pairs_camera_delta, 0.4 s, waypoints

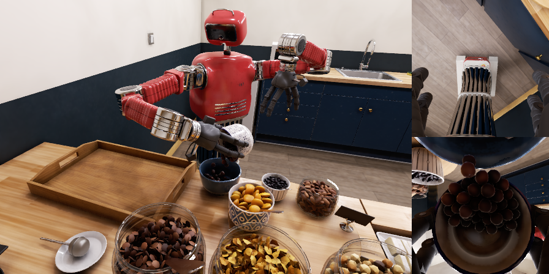R 83 15 730, 76 20 61, -50 -41 76, 103, tips 19 -56 147, 18 63 147, -18 59 147, -18 -52 147. L 291 -112 908, -3 89 46, -87 21 -45, 126, tips 18 74 147, 18 -74 147, -18 -74 147, -18 74 147. Camera 1424, 3 -89 -46

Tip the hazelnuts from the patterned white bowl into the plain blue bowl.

R: position x=+4 y=-10 z=-2 rotation rx=+3.9 ry=+3.4 rz=-6.3 grip=-15 thumb thumb_x=-1 thumb_y=+35 thumb_z=-3 index index_x=+0 index_y=-53 index_z=-5 middle middle_x=+0 middle_y=-51 middle_z=-7 ring ring_x=+0 ring_y=+50 ring_z=-11 | L: position x=+0 y=+0 z=+0 rotation rx=-0.1 ry=+0.0 rz=+0.0
